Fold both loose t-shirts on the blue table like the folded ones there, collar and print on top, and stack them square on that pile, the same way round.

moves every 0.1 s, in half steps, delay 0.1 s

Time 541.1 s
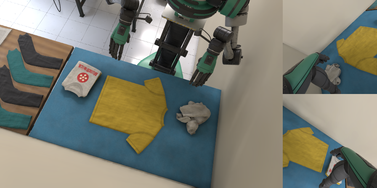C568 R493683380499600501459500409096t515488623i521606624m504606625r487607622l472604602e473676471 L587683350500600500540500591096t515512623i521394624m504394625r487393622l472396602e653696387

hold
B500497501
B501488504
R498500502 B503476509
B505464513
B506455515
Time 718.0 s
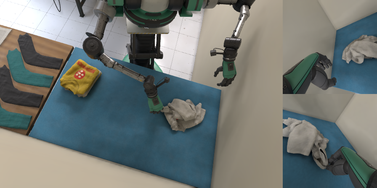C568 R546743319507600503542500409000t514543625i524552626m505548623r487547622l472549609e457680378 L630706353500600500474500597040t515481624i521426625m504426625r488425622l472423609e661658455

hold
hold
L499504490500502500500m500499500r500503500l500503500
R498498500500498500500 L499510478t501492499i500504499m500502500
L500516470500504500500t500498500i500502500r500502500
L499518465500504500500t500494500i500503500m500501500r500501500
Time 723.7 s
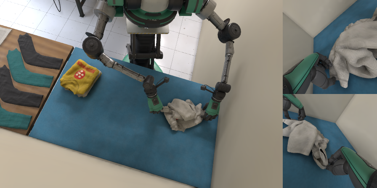C568 R545743319506600503543500410000t514543625i524552626m505548623r487547622l472549609e457680378 L624753316500600499524501597034t515478624i521429625m504428625r488428621l472426609e648685420

Lt501499500i500499500
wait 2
Lt501496500i500503500m500504500r500505500l500505500
hold
Lt500496500i500504500m500504500r500505500l500505500
Lt500496500i500504500m500504500r500505500l500505500
Lm500504500r500505500l500505500
Lt500496500i500504500m500504500r500505500l500505500
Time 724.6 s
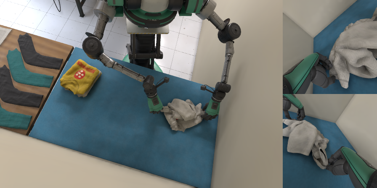C568 R545743319506600503543500410000t514543625i524552626m505548623r487547622l472549609e457680378 L624753316500600499524501597027t515474624i521432625m504433625r488434622l472432609e648685420

Lt500496500i500504500m500504500r500505500l500505500
Lt500496500i500504500m500504500r500505500l500505500
Lt500496500i500504500m500504500r500505500l501505500
Lt500496500i500504500m500504500r500505500l501505500
Lt500496500i500504500m500504500r500505500l500505500
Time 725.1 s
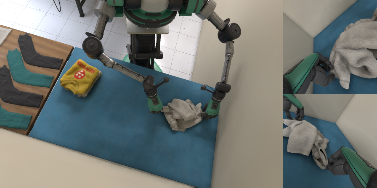C568 R545743319506600503543500410000t514543625i524552626m505548623r487547622l472549609e457680378 L624753316500600499524501597016t515469624i521437625m504439625r488442622l472440609e648685420

L502506502t500495500i500505500m500504500r500505500l500505500
Lt500495500i500505500m500505500r500505500l500505500
Lt500495500i500505500m500505500r500505500l500505500
Lt500495500i500506500m500505500r500505500l500505500
Lt500494500i500506500m500505500
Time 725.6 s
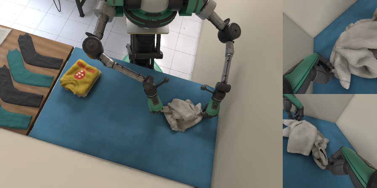C568 R545743319506600503543500410000t514543625i524552626m505548623r487547622l472549609e457680378 L624753316500600499524501597004t515463625i521442626m504446625r488451622l472449609e648685420

Lt500493500i500502500m500505500
Lt500491499i500501499m500506500
Lt501485495i499510497m500504498
Lt503475489i499517494m501507495
Lt504466484i498521492m501510494
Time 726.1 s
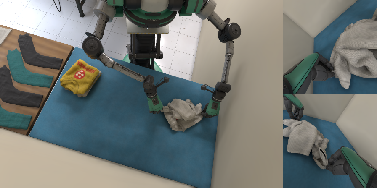C568 R545743319506600503543500410000t514543625i524552626m505548623r487547622l472549609e457680378 L624753316500600499524501597000t515461626i521445626m504449627r488453622l472452609e648685420

hold
Lt504467485
Li493513494
hold
hold
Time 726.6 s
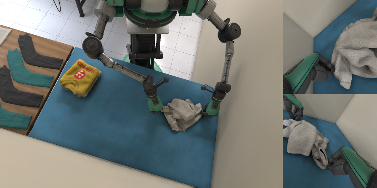C568 R545743319506600503543500410000t514543625i524552626m505548623r487547622l472549609e457680378 L625753316500600500524500597000t513459625i523450625m504448626r488453622l472452609e648685420

Li498516493
Lt506469485
hold
hold
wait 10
R498496500500502500500 L500500500502502500500
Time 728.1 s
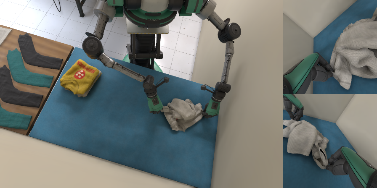C568 R545743319506600503543500410000t514543625i524552626m505548623r487547622l472549609e457680378 L624753316500600499524501597000t510459625i517449626m504447627r488453622l472452609e648685420

R496490501e494488499 L500494500
R492486501 L498488500500502500500
R492486503500502502500 L496480501
R489486505 L496478501500502500500
R489482505 L498476500500504500500
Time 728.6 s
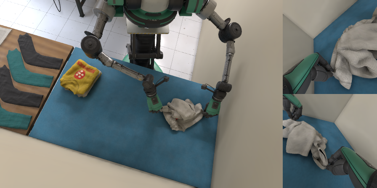C568 R544740319506600503541500409000t514543625i524552626m505548623r487547622l472549609e455678378 L624750316500600500525500597000t510459625i517449626m504447627r488453622l472452609e649684420

R489482505500502500500 L498476500
R488482502500504502500 L496476501500502500500
R487482504 L496476501500504500500
R487480504500502502500 L496474501
R485478504 L494472501500504500500
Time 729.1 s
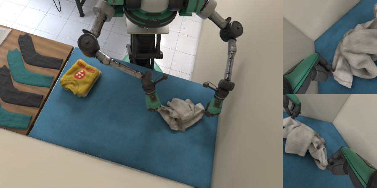C568 R541736320505600502539500408000t514543625i524552626m505548623r487547622l472549609e452676379 L623744316500600500528500596000t510459625i517449626m504447627r488453622l472452609e650682420

R485478504500502500500 L494472501
R485478504500504500500 L494472501500504500500
R485478506500504502500 L494470501500504500500
R485478506500504502500 L494470503502504500500
R483478506 L494470503502504500500
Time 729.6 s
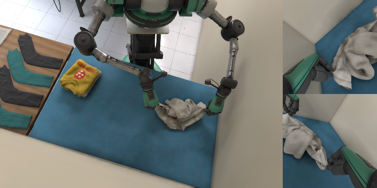C568 R537730321504600502536500407000t514543625i524552626m505548623r487547622l472549609e449674380 L622736317500600500531500595000t510459625i517449626m504447627r488453622l472452609e650680421

R481476503500502502500 L492472503500504502500
R481476505498502502500 L492472503498504502500
R481476505498504500500 L492470503498506502500
R481476505496502499500 L492470503498506502500e506486503
R479476505496502499500e479484509 L491470505496506501500
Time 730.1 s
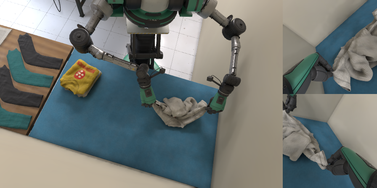C568 R532723322504600500534499406000t514543625i524552626m505548623r487547622l472549609e444671381 L619728317499600499536501593000t510459625i517449626m504447627r488453622l472452609e651678421

R479476507496502499500 L491470505496506501500
R481474507496502499500 L491470505495506503500
R481476507496502499500 L489472507495508503500
R479476505494502499500 L491472507495508503500
R479476507 L491470507496506501500
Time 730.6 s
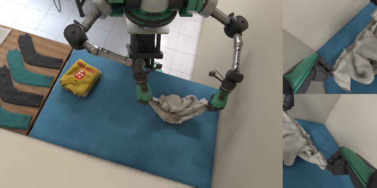C568 R526717324504600496532494405000t514543625i524552626m505548623r487547622l472549609e438668384 L617721318497600495541506591000t510459625i517449626m504447627r488453622l472452609e653675423

R479476507496500499500 L489470507498506502500
R479476507496502499500 L489470507497506504500
R479476507494502499500 L489472509495506503500
R477476505 L489472509496506501500
R479478507496502499500 L489474509496508501500
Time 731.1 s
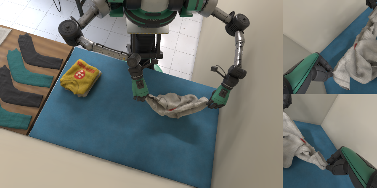C568 R520710326505599491531489405000t514543625i524552626m505548623r487547622l472549609e432666389 L614712320494599491546510588000t510459625i517449626m504447627r488453622l472452609e654673425

R479478507496502499500 L487472508495508503500
R479478507496502499500 L488474510495506503500
R479478507496502499500 L488474510495506503500
R479478505494502499500 L488476510496506501500
R481478505 L489476509496506501500
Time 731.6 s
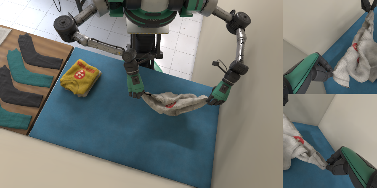C568 R515705327505599487529486405000t514543625i524552626m505548623r487547622l472549609e427665392 L611706322491599488551515585000t510459625i517449626m504447627r488453622l472452609e655672427

R479480505496500499500 L486476510497506504500
R481480507496500499500 L486478510497506504500
R481482507496502499500 L488478510496506501500
R481482505496502499500e481488518 L488478510496506501500
R481482505496502499500 L489480509498506502500
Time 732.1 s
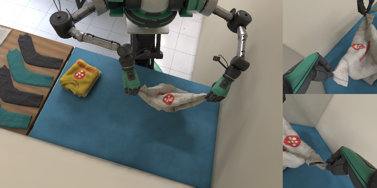C568 R510700328506598483528482406000t514543625i524552626m505548623r487547622l472549609e423663396 L607700325489598485555519581000t510459625i517449626m504447627r488453622l472452609e656671429

R481482505496502499500 L489482509498506502500
R483484506 L489482509495504503500
R483486506496500499500 L488484510495504503500
R483486506496502499500 L488484510498504502500
R483486506 L489484509498504502500
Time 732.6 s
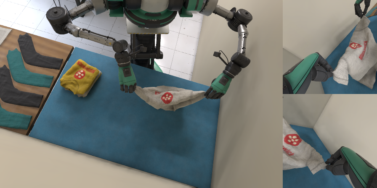C568 R505695330506598479527478406000t514543625i524552626m505548623r487547622l472549609e419661401 L604696327486597482559523578000t510459625i517449626m504447627r488453622l472452609e657670430

R485486504498500500500 L491486507498504502500
R488488502496500499500 L493488507498504502500
R487488504 L491488509498504502500
R487488504498502500500 L491488509498504502500
R490490503498502500500 L493490507
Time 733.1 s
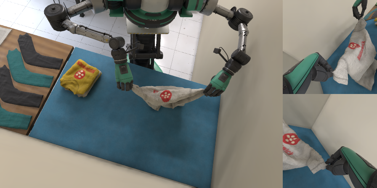C568 R501692331506597476526476407000t514543625i524552626m505548623r487547622l472549609e416660405 L601692329484597481561525575000t510459625i517449626m504447627r488453622l472452609e657669431

R492492503 L493492505498502500500
hold
L500498500500502500500
L500498500
hold
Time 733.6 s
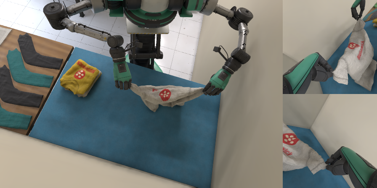C568 R500691331506597476525475407000t514543625i524552626m505548623r487547622l472549609e415660406 L600691330484597480562526574000t510459625i517449626m504447627r488453622l472452609e657669432

hold
R498500500498500500500
hold
hold
hold
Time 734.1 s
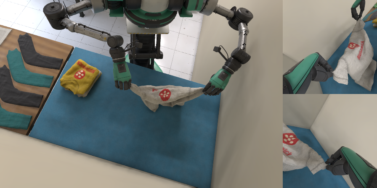C568 R499691331506597475525474407000t514543625i524552626m505548623r487547622l472549609e415660407 L600691330484597480562526574000t510459625i517449626m504447627r488453622l472452609e657669431

hold
hold
hold
hold
B500501493
B499504478
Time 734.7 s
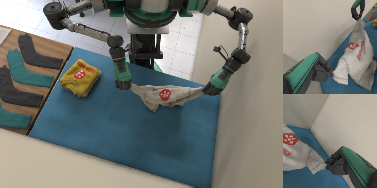C568 R499691331506597475525474407000t514543625i524552626m505548623r487547622l472549609e415660407 L600691330483597480562526574000t510459625i517449626m504447627r488453622l472452609e657669431

B499508460
R502498502 B499512446
B499514438
B499514435
B499512438
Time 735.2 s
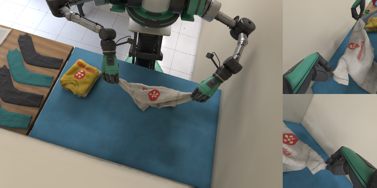C568 R483691340502597474508474404000t514543624i524552626m505548623r487547622l472549609e413660426 L582691321480597484574526562000t510459625i517449626m504447627r488453622l472452609e656669413

B499510448
B499508462
B499504480
hold
hold
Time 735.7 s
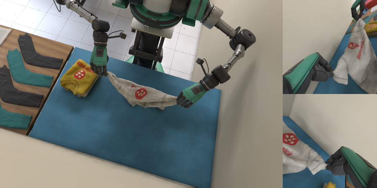C568 R470691349498597474494474404000t514543624i524552626m505548624r487547622l472549609e414660447 L565691316478597487582526550000t510459625i517449625m504447627r488453622l472452609e651669393

hold
L500500500
hold
hold
hold
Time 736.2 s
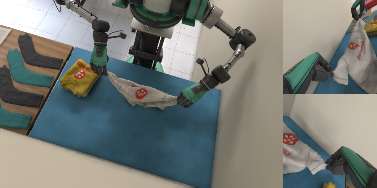C568 R470691348498597474494474404000t514543624i524552626m505548624r487547622l472549609e414660447 L566691316478597487582526551000t510459625i517449625m504447627r488453622l472452609e651669394

hold
hold
hold
hold
hold
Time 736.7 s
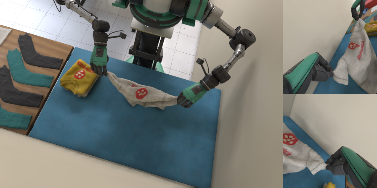C568 R470691348498597474494474404000t514543624i524552626m505548624r487547622l472549609e414660447 L566691316478597487582526551000t510459625i517449625m504447627r488453622l472452609e652669394

hold
R500494500498500500500 L502494500500498502500
R500488498498498500500 L506488499498498502500
R500482498496498499500 L508484499498496502500
R501480496496498499500 L510484497497496504500
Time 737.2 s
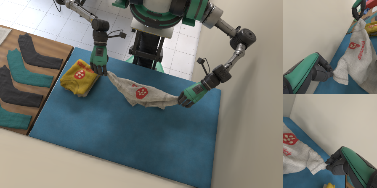C568 R470689348499596473495473404000t514543624i524552626m505548624r487547622l472549609e414660447 L566689315477596486581527551000t510459625i517449625m504447627r488453622l472452609e652668394

R501480496494498499500 L510482497497496504500
R501478496494498501500 L508482497497494504500
R499478494494498501500 L509480495495494503500
R499476494494496499500 L511478493495494503500
R499474492494496499500 L513476494495494503500
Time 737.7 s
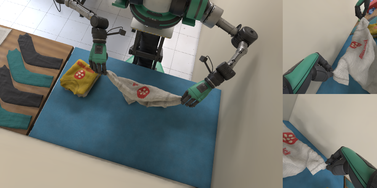C568 R470683346499595468498468405000t514543624i524552626m505548623r487547622l472549609e414659448 L569684314475595481577531555000t510459625i517449625m504447627r488453622l472452609e654667397

R499474492494496499500 L511476493497492506500
R501474490494498499500 L511476491497492506500
R499474490492498501500 L512476490495492505500
R500472488492496501500 L512476488495492505500
R498472488492496499500 L512474488495492505500
